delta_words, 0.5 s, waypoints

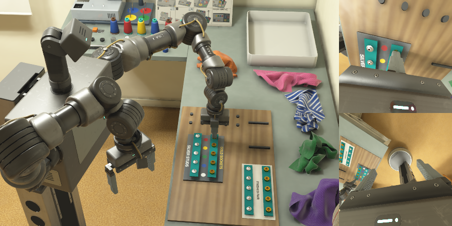R -126 996 877, 1 100 0, -77 0 -64, 110. L 142 1402 1454, 1 100 0, 99 -1 -11, 0. Base. Camera 1452, -2 66 75, 100 3 0

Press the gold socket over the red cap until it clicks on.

R right 3 away 2 tipaway 0 L left 41 up 8 away 5 tipleft 1 open 1 B500500500
